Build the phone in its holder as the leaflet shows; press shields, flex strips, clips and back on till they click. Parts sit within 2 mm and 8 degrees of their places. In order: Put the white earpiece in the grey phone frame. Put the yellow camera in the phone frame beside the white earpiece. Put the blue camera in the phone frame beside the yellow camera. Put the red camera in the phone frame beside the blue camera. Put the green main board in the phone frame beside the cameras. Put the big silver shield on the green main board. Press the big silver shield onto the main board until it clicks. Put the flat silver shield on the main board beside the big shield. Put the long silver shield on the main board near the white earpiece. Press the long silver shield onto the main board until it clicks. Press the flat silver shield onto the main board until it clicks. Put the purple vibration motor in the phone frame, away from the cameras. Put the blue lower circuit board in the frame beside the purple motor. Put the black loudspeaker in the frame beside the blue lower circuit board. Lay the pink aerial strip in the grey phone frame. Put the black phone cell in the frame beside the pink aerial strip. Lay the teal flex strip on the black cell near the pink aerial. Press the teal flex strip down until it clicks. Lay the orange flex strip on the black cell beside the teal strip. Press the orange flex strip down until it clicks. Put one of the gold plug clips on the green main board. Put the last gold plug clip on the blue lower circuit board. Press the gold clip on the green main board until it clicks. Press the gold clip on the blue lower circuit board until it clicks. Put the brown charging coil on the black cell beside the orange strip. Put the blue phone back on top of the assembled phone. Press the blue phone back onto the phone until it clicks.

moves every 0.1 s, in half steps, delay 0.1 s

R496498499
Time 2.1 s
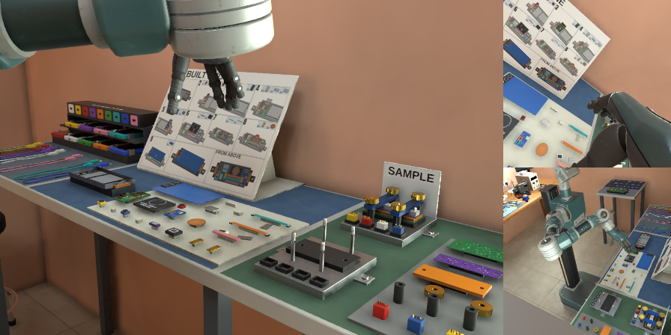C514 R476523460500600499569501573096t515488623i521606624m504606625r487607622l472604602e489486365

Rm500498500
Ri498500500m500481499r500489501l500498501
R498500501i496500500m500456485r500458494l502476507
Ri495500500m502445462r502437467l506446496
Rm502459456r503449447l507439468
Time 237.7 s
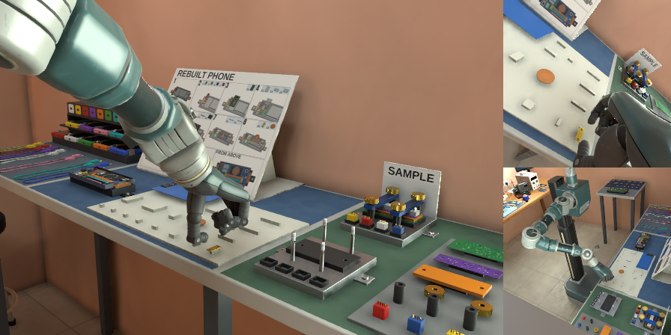C514 R484574431499600500568501574016t517526607i517568608m506543574r490540566l479539559e453488340

hold
R494508505
R491518508498502499500
R494522507
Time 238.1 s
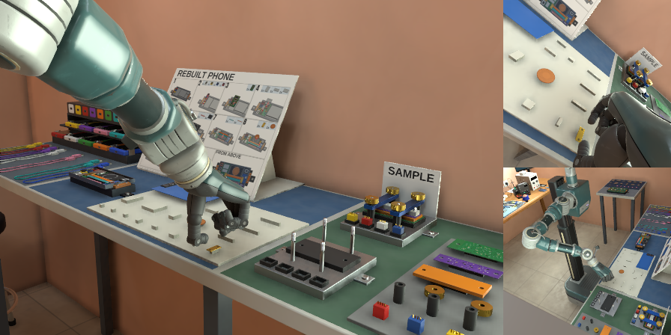C514 R484575431500600499568501574016t517526607i517568608m506543574r490540566l479539559e453488341

R497518503
R498512499
R496508499
hold
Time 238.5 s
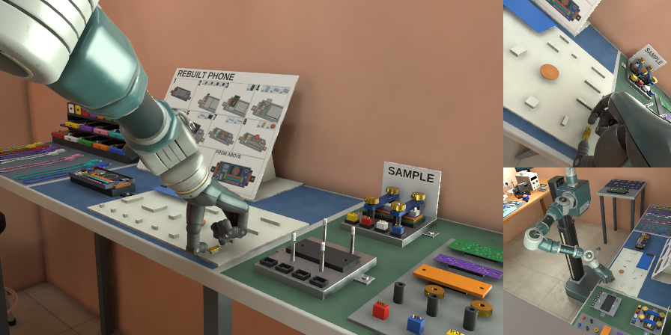C514 R484579431500600499568501573016t517526607i517568608m506543574r490540566l479539559e455489343

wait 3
Rt500503500i500497500
Rt500505500i500495500
Ri501495500
Ri501495500
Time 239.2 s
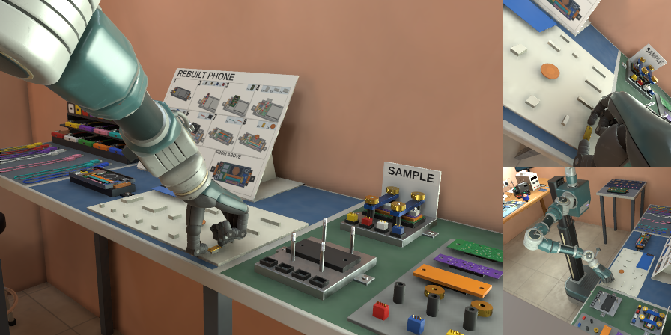C514 R484579431500600499568501573012t517528607i517566608m506543574r490540566l479539559e455489343

Rt500499500i500499500
Rt500500499i500498499m500500499
Rt500501498i500497498m500500497r500500497l500500498
R498494499l501500497
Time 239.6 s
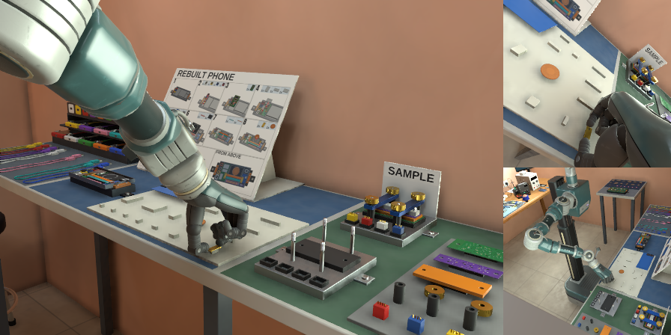C514 R484579432500600499568501573010t517529607i518563608m506543574r490540566l479539559e455489343

R498488499t501503499i501496499m500500497r500500497
R498482501m500500497r500500497l501501497
R496478499t500503499m500500497
R496476499m500500497r500500497
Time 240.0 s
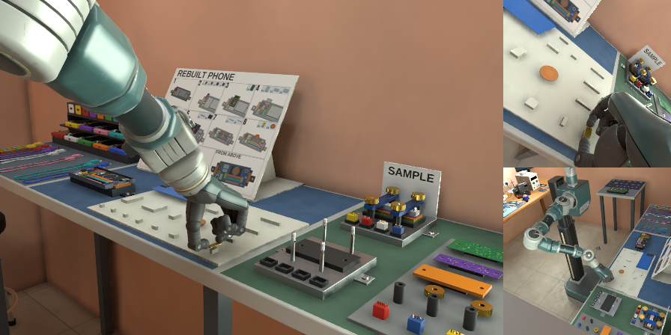C514 R484577432500600499568501573008t518530606i518562608m506544570r490540562l479539556e454489343

R498476499m500500497r500501498l500501498
R498484501
hold
Rm500501499r500501499
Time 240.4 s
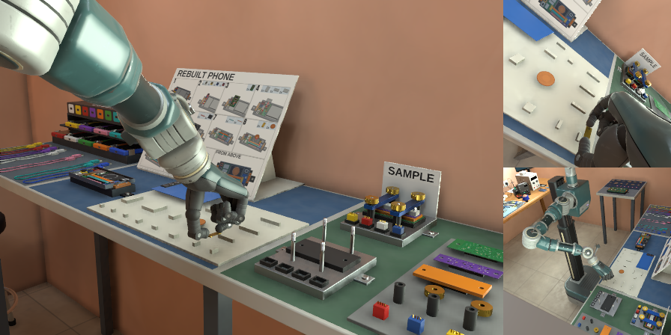C514 R484573432500600499568501573008t518530606i518563608m506544566r490541559l479540554e453488341

hold
R495498503
R480488523
R461476547
R438474575500502500500
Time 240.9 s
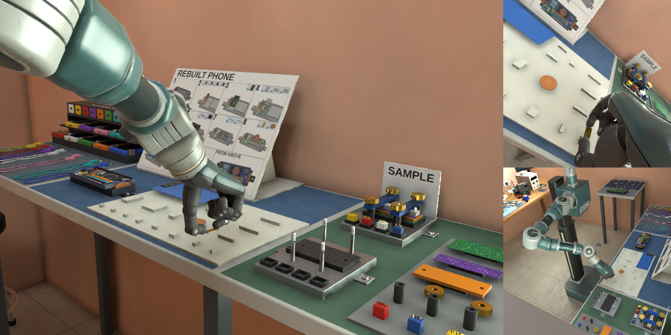C514 R481571435500600499568501573009t518530607i518563608m506545565r490542559l479541553e454488342

R426480593e541522571
R420488601499502502500e547522593
R420488601
R418490601501502502500
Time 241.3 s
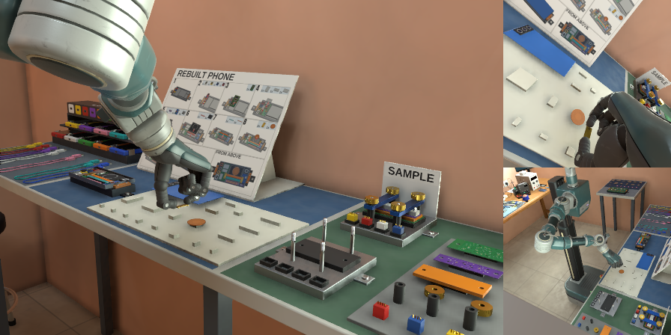C514 R466568455499600499569502572009t518530607i518563608m506545565r490542559l479541553e462492356

R416494598
R418496599500502500500e519530627
R420498599500502500500e509526632
R420500601499502502500e498524631
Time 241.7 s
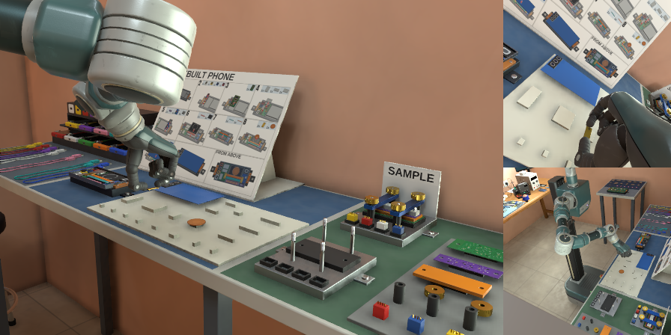C514 R450567476498600499570502571009t518530607i518563608m506545565r490542559l479541553e469499382

R418502599499502502500e484528631
R418502599e472528627
R418506599502502501500e464524621
R424508592e460520607
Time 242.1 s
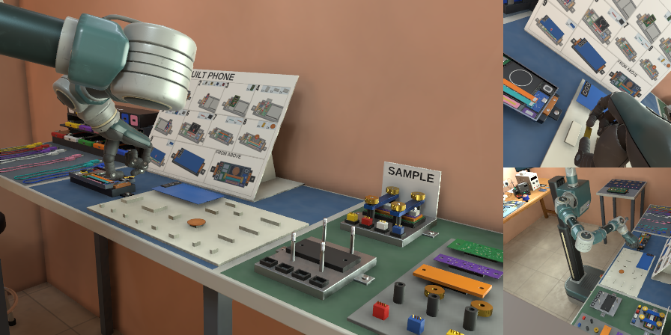C514 R433567498497600499571503570009t518530606i518563608m506545565r490542559l479541553e466505411

R434512581500502500500e456520591
R451518560499502502500e462520566
R465524540e471518541
R482516520
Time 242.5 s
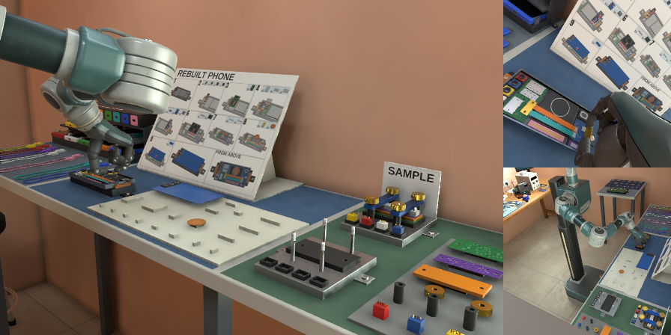C514 R421571514496600498572504569008t518530606i518563608m506545565r490542559l479541553e457509431

hold
hold
hold
R498500499
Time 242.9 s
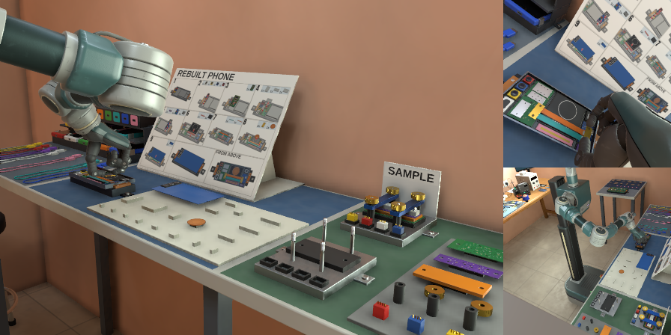C514 R420572515496600499572504569008t518530606i518563608m506545565r490542559l479541553e455510434

hold
R500502500
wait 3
R496502499
R496506499
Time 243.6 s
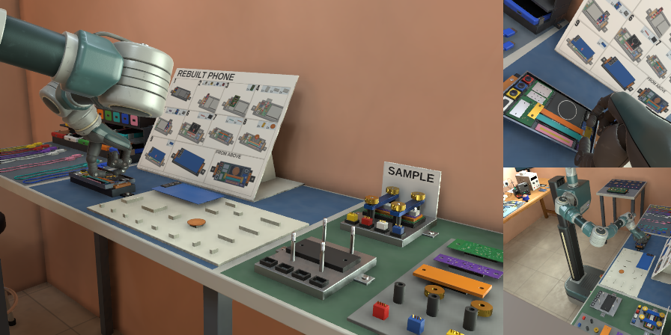C514 R420572515496600499572504569008t518530606i518563608m506545565r490542559l479541553e455511434

R496508499
R498510499
R498508499
R496506499
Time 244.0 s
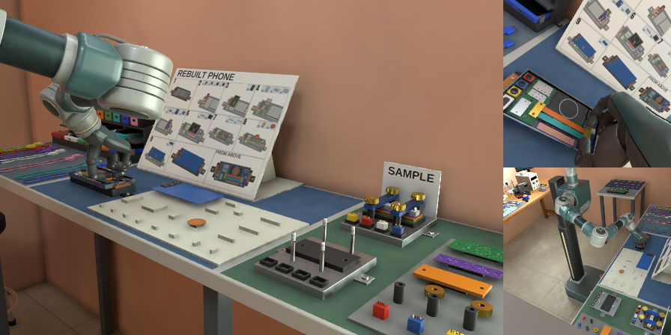C514 R420574515496600499572504569008t518530606i518563608m506545565r490542559l479541553e455511433

hold
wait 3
Rt500501499
Ri500499500
Rt500499500i500501500
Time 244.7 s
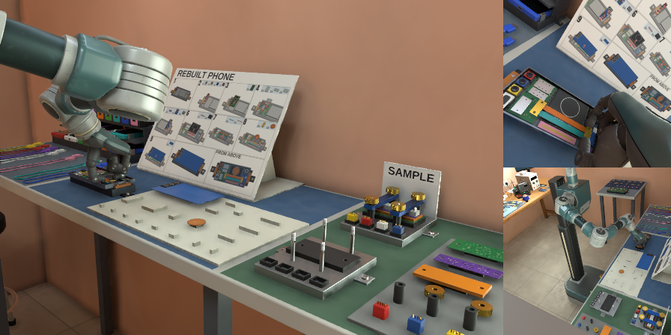C514 R420575515496600499572504569009t518530606i518563608m506545565r490542559l479541553e454512433

Rt500498500i500502500
Rt500497500i500503500
Rt500497500i500504500
Rm500499503r500500502l500500502
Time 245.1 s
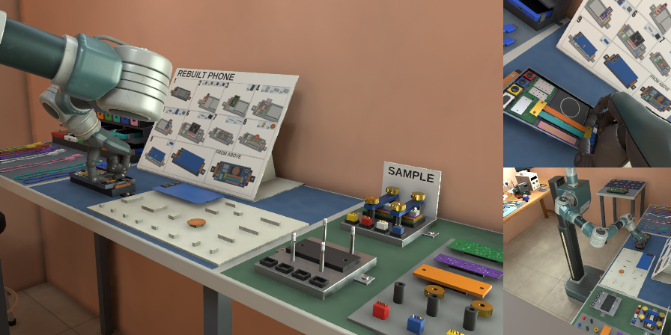C514 R420575515496600499572504569011t518528606i518564608m506545565r490542559l479541553e454512433

Ri499502500m500499505r500500503l500500503
Ri499501500m500500506r500500504
R498496501m500500505l500500503
R498490499m500500504r500500502
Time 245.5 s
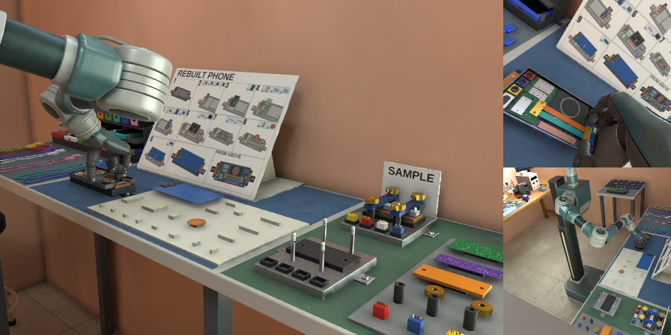C514 R420575515496600499572504569014t518527606i517567608m506544570r490542562l478541556e454512433

R498480499r500500502
R499474498l500499501
R502474494
R503478490r500499501
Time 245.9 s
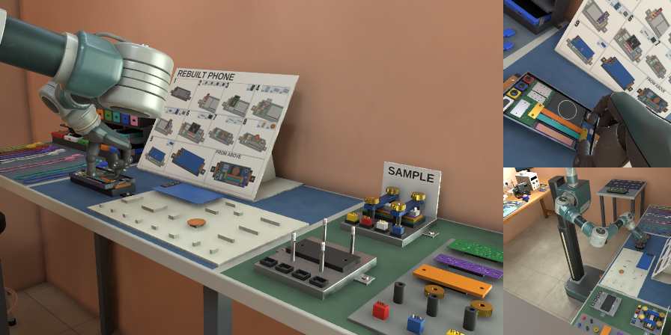C514 R420571515496600499572504569014t518527606i517567608m506544574r490542564l478540558e455510433

R502486492l501500501
Rr500499501l501500501
hold
hold
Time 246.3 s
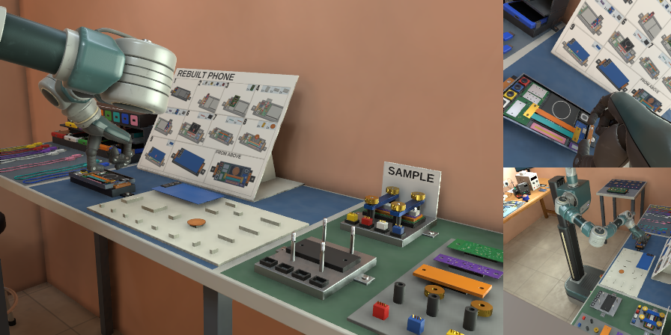C514 R421568513496600499572504569014t518527606i517567608m506544574r490540565l479540559e456509432

R489498507501500498500t500505500i501495500
R481496513
R472500523501498498500i501494500e483498528
R467504528501498498500i500494500e477500535
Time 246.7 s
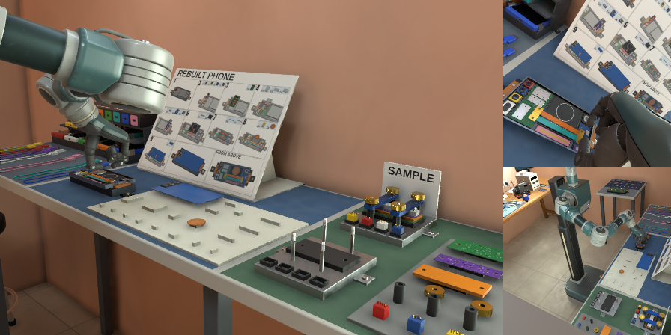C514 R418568515496600499572503569008t518531606i518563608m506544574r490540566l479540559e455509434

R464506531t500501500i500495500e472506538
R466506530501500498500t500502500i501494500e473504536
R466508530501498496500t500503500i501494500e471506535
R466508530t500504500i501494500
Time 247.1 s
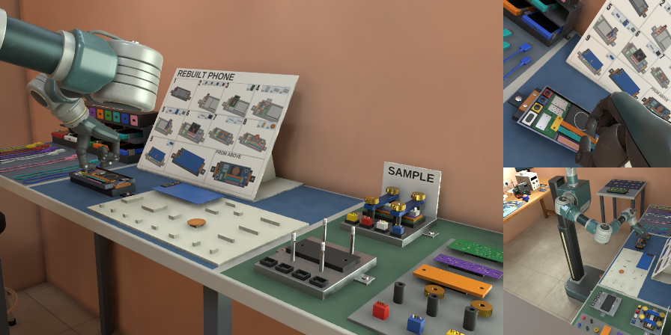C514 R412570522498600499572502570002t518533607i519557608m506544574r490540566l479540559e450510442

R467510528t500504500i500495499
R472510525501500498500
R478510518t500503500
R484512512501498498500t500503500
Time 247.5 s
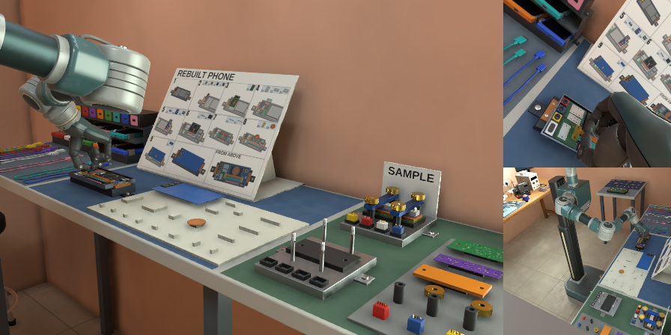C514 R406572528499600499571501570000t518537607i519551608m507544574r490540566l479540559e444512448

R492514506t500504500
R496514501t500505500
R499516498t500501499i500498499
R501518496t500502498i501497498m500500498r500500498l500500499
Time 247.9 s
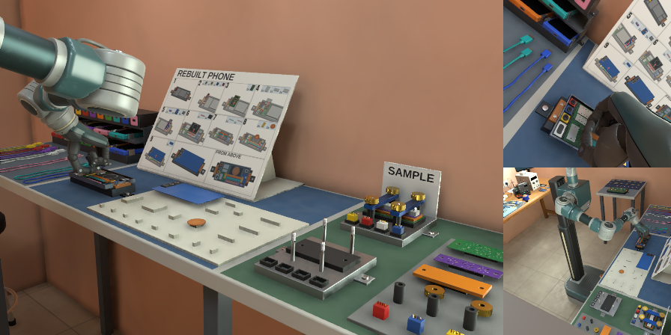C514 R404575529500600500570500571000t518540607i519552608m507544574r490540566l479540559e441513450

R502524494t501503498i501496498m500500497r500500497l500500498
R502528494t501506497i501493497m500500497l500500497
R500526494t501508497i501492497m500500497r500500497
R502524494i501493497m500500497r500500497l501501498
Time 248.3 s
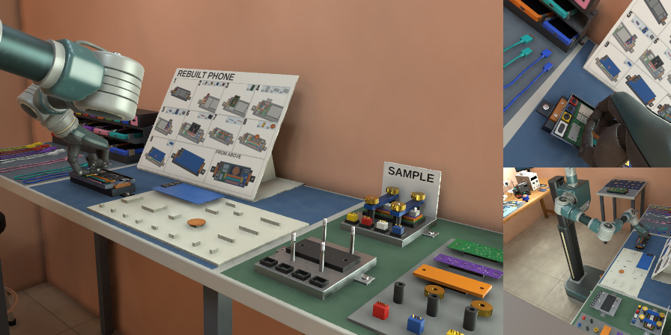C514 R404576529500600501570499571000t518540605i519551606m507544571r490540563l479540557e441514449

R499516496m500500497l501501498e499498502
R499506498m500500497r500500497l500501498
R496500501498500499500i498495499m500500497l500500498
R493492502m500500497r500501497l500500498
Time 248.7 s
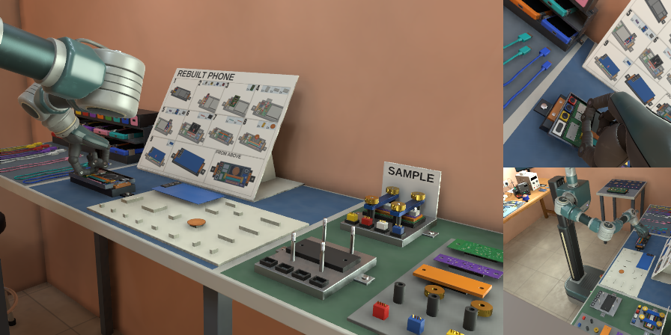C514 R405576529500600500571500571000t518540605i523548606m507544567r491540560l479541554e441513449

R496488501m500500497l500501498
R498484499i499494496r499501498l500501498
R499488498m500501498r499501499
Rr499501499
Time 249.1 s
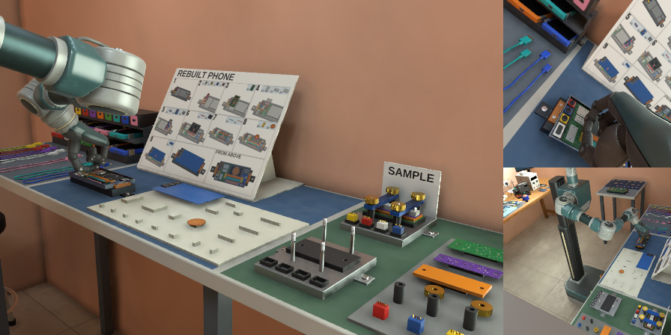C514 R404573529500600500571500571000t517540606i521550607m507544564r490541557l478542552e441513450

Rm500501499r500502499
Rl500500499
hold
Ri500495496r500501499
R509496490t501501499i499500499m500501499l500501499
R527488473500498500500m500500501r500499501l501500501
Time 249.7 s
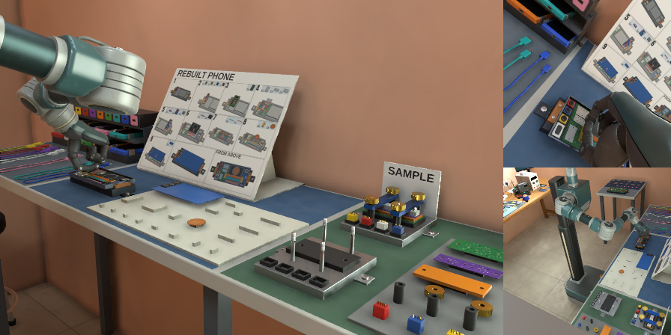C514 R405573529500600500571500571000t517540606i521550607m507545563r490543555l478542551e442512450

R547486456500496500500m500499503r500498503l501499503
R561492443500494500500t500501499m500499504r500498504e559484436
R560502445m500499504l500499503e552486436
R544510457500496500500r500500502e536494450
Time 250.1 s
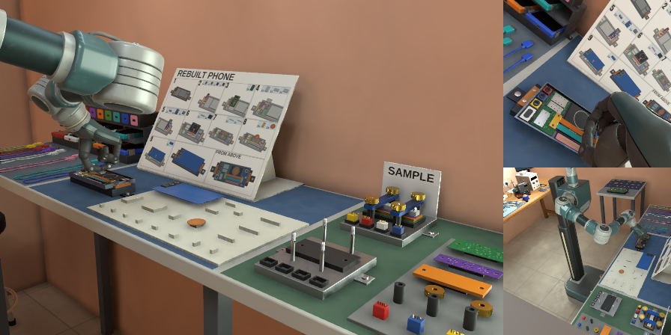C514 R415571519500600500568500573000t517539606i519551607m507544566r490541559l479541553e451510440

R524516476
R507518492
R501518498
R499518498
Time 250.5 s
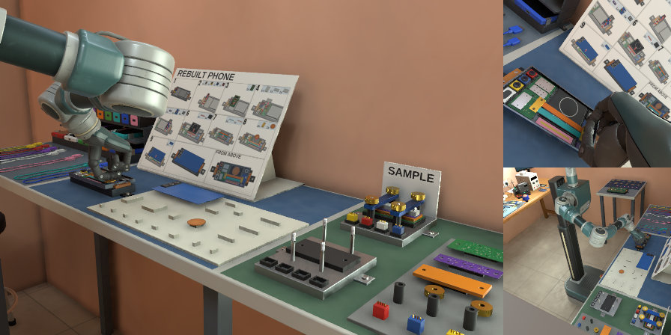C514 R420575515500600500567500574000t517539606i519551607m507544567r490542560l478540554e456510433

R499518496m500500501
R500524494t501505498i501497498
R500526494t501508497i501494497m500500499r500500499l501500499
Rm500500497r500501498l500501498
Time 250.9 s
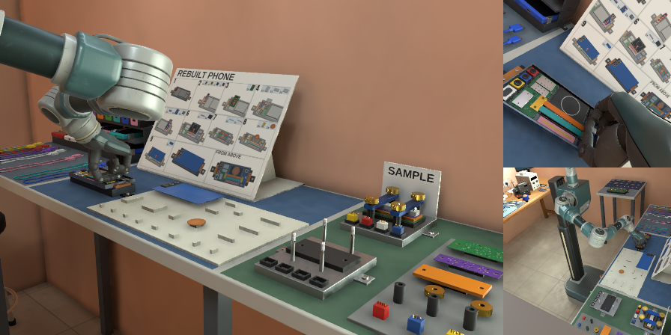C514 R420576515500600501567499574000t517540604i520551605m507544568r490542560l478540554e455512432

R497520495i501493498r500501497
R497510497m500500497l500501498
R499502498496500499500m500501498r499501498
R496496499m500501498l500500499
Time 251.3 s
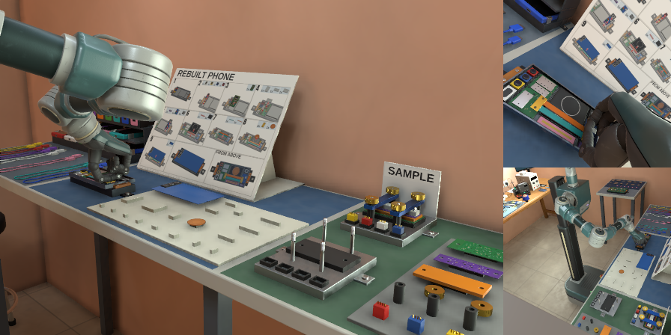C514 R420576515500600501567500574000t517540605i520550606m507544564r490543557l478542552e455512432

R496490499l500500499
R496486499r500500499
R496486499t502508496
hold
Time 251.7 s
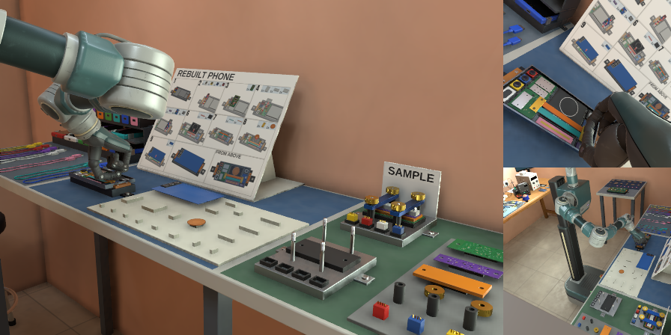C514 R420574514500600500567500574000t517540606i519550607m507545563r490543556l478542551e455511432

R498496501
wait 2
Rt501506497i501495497m500501498r500501499l500501499
R501498496t501503499i501498499m500500498
R519488479500494500500t501497500i500504500m500500501r500500501l500500501e521484473
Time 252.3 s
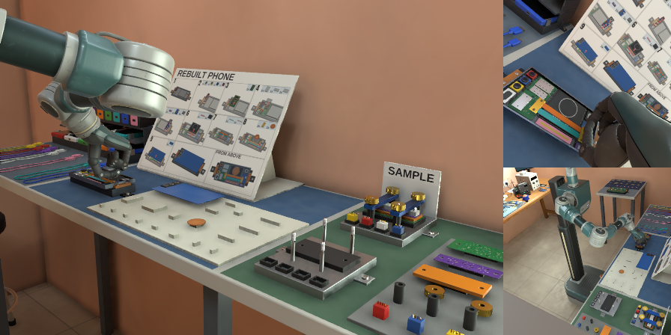C514 R420573515500600500567500574000t517540606i519550607m507545563r490543556l478542551e455510433

R540476458500488500500t500488502i498515501m500498507r500499504l501498505e540470443
R566476434500482500500t499482500i498522501m500497509r500498507l501497506e550466409
R580484420500478500500t499484501i497518501m499499509r500497508l501498507e553464380
R587492411500476500500t499490501i498510500m499500506r500498506e545464365
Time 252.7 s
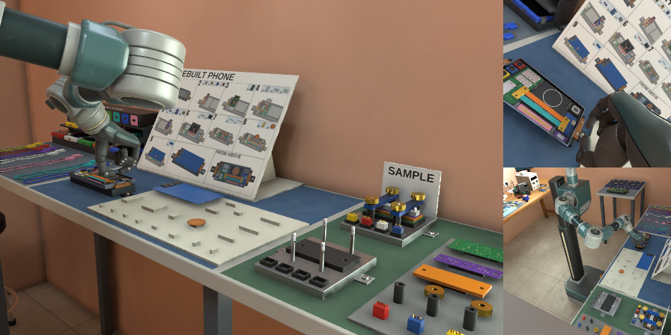C514 R428569506500600500561500579009t517530607i518564608m507543568r490542559l478540554e463505421

R587494411500476500500t500496500m500501504l501499503e531466363
R587498413500476500500t500499499i500500499r500500502l500500501e517466365
R587500413500476500500e505464372
R587502413500476500500
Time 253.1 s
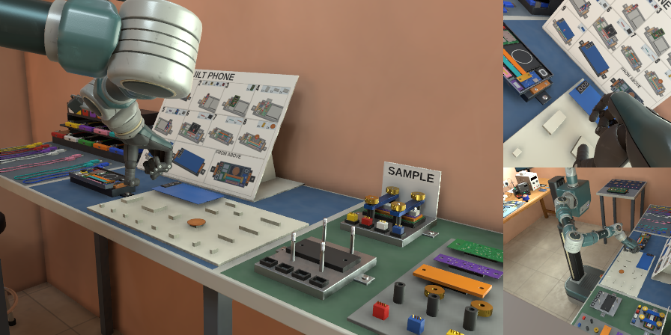C514 R445568490500600500548500588023t516521607i516574608m506543574r490540565l479539559e469498392

R587506413500476500500
R580510420500478500500
R571512429500480500500
R553518447498484499500
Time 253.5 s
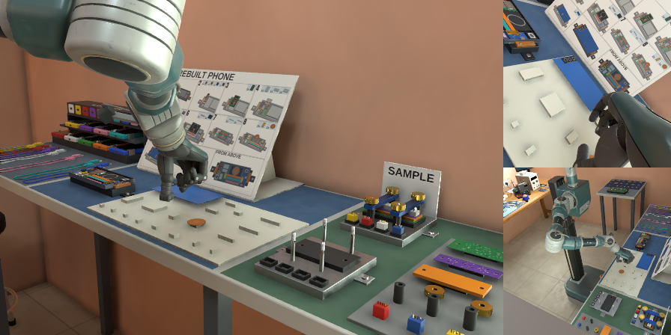C514 R466570469500600500530500595023t516521606i517573607m506543574r490540566l478539559e467492369

R536524465498490499500
R517518484501494498500
R504506495
hold
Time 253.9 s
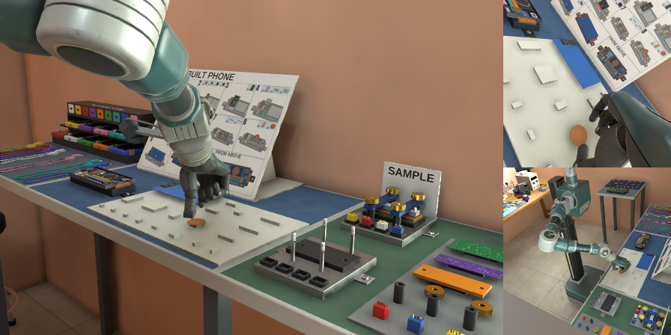C514 R475574460500600500522500597023t516521606i517573607m506543574r490540566l478539559e465490362

hold
hold
hold
R494500500
hold
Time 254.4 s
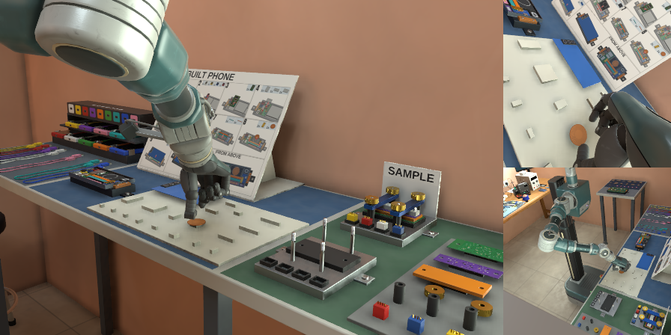C514 R475574460500600500522500598023t516521606i517573607m506543574r490540566l478539559e465490362

hold
hold
R495508503498500501500
R494518505e506500516
R495520503
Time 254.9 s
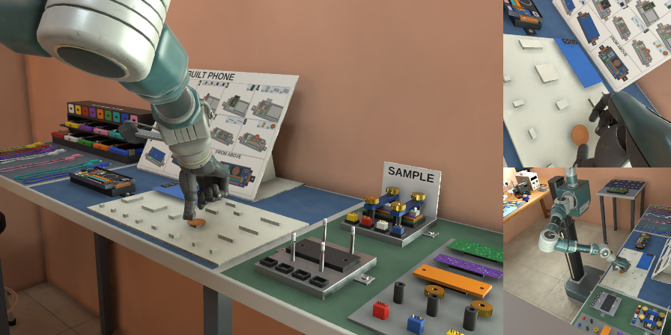C514 R474575461499600499522501598023t516521606i517573607m506543574r490540566l478539559e465491363

R498516501
R496514499
R498508499
hold
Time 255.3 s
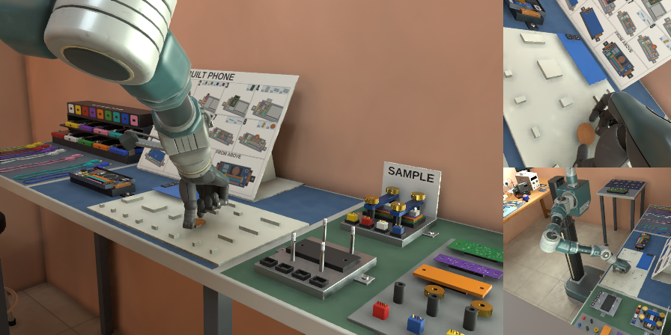C514 R474579461499600499522501598023t516521606i517573607m506543574r490540566l478539559e466491365

hold
hold
Rt501505500i501495500
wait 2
Rt500502500i500496500
